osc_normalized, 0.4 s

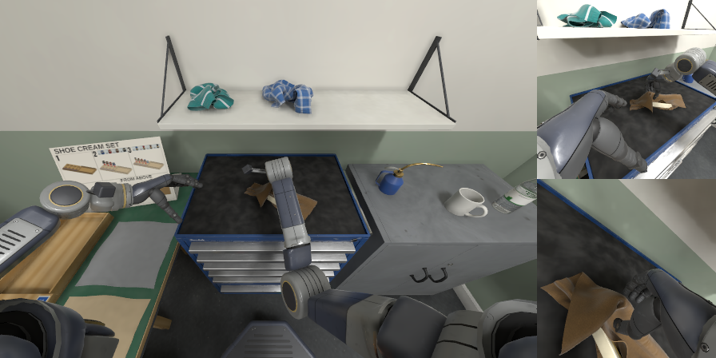R 609 -29 1003, 5 -1 -100, 99 -14 5, 44, tips 15 17 124, 21 76 125, 4 76 125, -13 77 121, -28 79 109. L 430 234 1131, -4 -66 -75, -95 25 -17, 96, tips 15 13 123, 21 -104 125, 4 -107 126, -13 -107 121, -28 -105 102. Base. Head 0 46. Camera 114 2 1549, 70 0 -72, 0 -100 0

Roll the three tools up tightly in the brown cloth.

[-0.003, 0.000, 0.071, 0.000, 0.000, 0.000, 0.09, 0.000, 0.000, 0.000, 0.000, 0.000, 0.000, 0.000, 0.000, 0.000, 0.000, 0.000, 0.000, 0.000, 0.000, 0.000, 0.000, 0.000, 0.000, 0.000, 0.000, 0.000, -1.00, 0.000, 0.000, 0.000, 0.000, 0.000, 0.000, 0.000, 0.000, 0.000, 0.000, 0.000, 0.000, 0.000, 0.000, 0.000, 0.000, 0.000, 0.000, 0.000, 0.000]
